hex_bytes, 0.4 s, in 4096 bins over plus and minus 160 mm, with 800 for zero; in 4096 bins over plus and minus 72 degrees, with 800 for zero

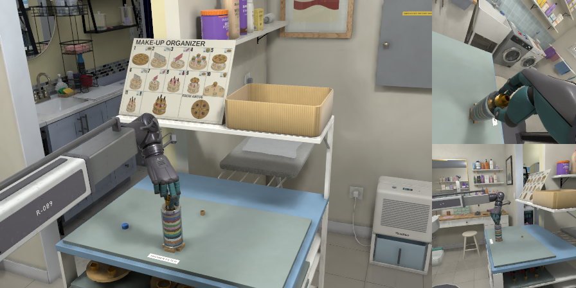R -155 600 1143, 1 100 0, 53 0 -85, 30, tips 14 24 122, 24 69 123, 6 69 123, -7 28 65, -17 31 56. Base. Camera 775, -1 35 94, 100 4 0

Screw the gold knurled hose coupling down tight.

8048048028087F73089B180C8038007FF8198008008228017F682686D7EE80C885800800800
